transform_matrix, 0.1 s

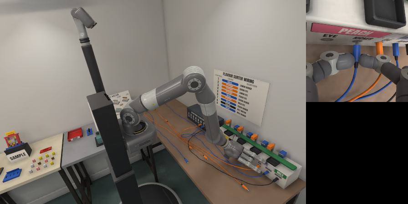R 594 -377 44, 54 -47 -70, -15 -87 47, 5, tips 0 -16 158, 30 97 175, 0 13 160, -30 97 175. Base. Camera -148 -779 882, 36 82 -45, 88 -46 -14
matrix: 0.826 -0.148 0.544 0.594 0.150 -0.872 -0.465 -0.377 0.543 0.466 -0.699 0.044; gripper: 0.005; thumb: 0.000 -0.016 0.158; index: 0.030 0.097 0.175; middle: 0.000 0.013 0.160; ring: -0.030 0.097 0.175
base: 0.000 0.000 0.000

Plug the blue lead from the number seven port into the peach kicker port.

matrix: 0.792 -0.142 0.594 0.594 0.184 -0.872 -0.453 -0.379 0.583 0.468 -0.664 0.045; gripper: 0.000; thumb: 0.000 -0.009 0.154; index: 0.030 0.095 0.176; middle: 0.000 0.002 0.154; ring: -0.030 0.095 0.176
